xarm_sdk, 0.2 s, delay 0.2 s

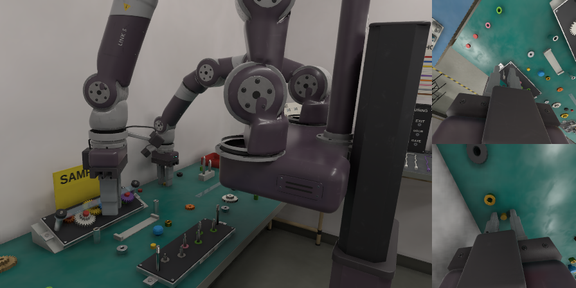R 567 -163 14, 0 0 -100, -100 0 0, 27. L 291 321 177, 0 0 -100, 59 -81 0, 20. Base. Camera -172 703 450, 50 -83 -24, -85 -52 4
right.set_servo_cartesian([566.7, -162.6, 14.2, 179.9, 0.1, -89.8])
right.set_gripper_position(246)
left.set_servo_cartesian([290.8, 320.9, 176.6, -179.9, -0.2, 36.2])
left.set_gripper_position(181)
base.move(0.0, 0.0, 0.0)

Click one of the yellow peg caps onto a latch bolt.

right.set_servo_cartesian([566.6, -163.2, 14.3, 180.0, 0.1, -89.8])
right.set_gripper_position(200)
left.set_servo_cartesian([290.9, 320.9, 176.6, -179.9, -0.2, 36.2])
base.move(0.0, 0.1, 0.0)
